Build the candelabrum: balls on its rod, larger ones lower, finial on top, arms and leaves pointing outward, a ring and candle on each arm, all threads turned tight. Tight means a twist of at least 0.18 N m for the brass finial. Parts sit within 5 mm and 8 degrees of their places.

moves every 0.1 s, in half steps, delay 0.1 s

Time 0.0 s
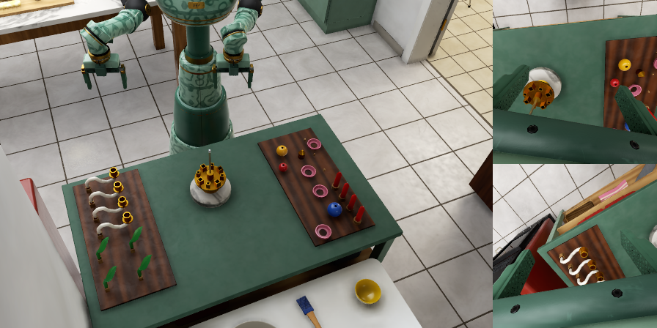C550 R394790574500600500600500507110e416755639 L504791580500600500600500508110e519755649

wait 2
R501498498498500499500
R501496492496502501500
R500496487493504502500
R502494482491504501500
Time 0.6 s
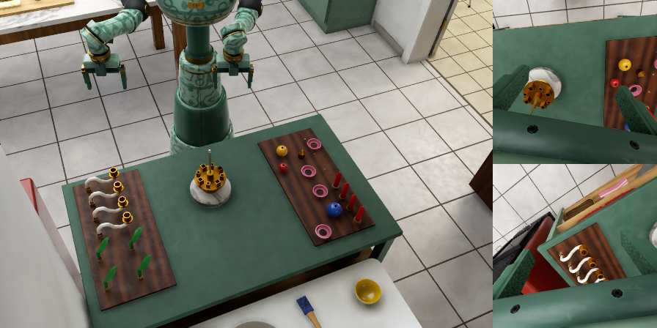C550 R394790572499600498600501506110e416755639 L504791580500600500600500508110e519755649

R501492477487504502500
R501488471483504501500
R503486465481504500500
R505484459479506502500
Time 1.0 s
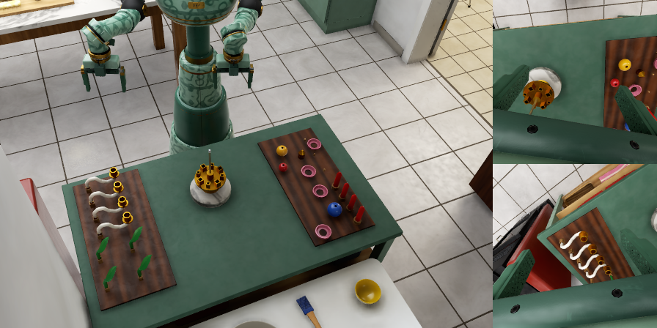C550 R395788566498599488600502502110e413755640 L504791580500600500600500508110e519755649

R506482456474506502500
R507478452472504502500
R511472447468502502500
R514468444464502501500e468502509
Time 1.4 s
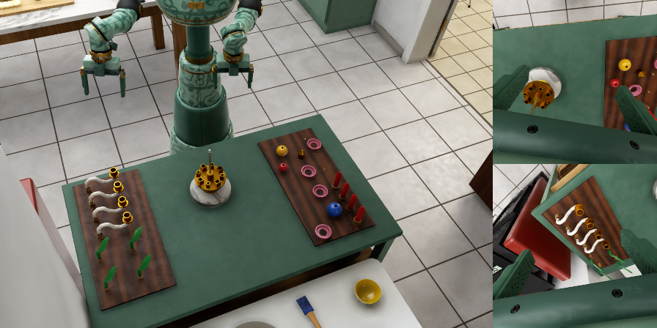C550 R396784556496595470600504498110e409756640 L504791580500600500600500508110e519755649

R518464443462500500500e463502509
R524460445460498500500e463502509
R530456445458494499500e463502509
R534450446456490499500e461500511
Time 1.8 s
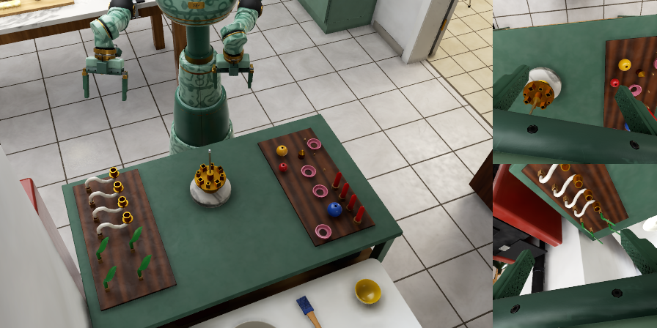C550 R400776543495583444600504497110e402756641 L504791580500600500600500508110e519755649

R539444450454488500500e457498511
R544440455451484501500e453496510
R546434460448480504500e449492509
R546428467446476512500e446488506
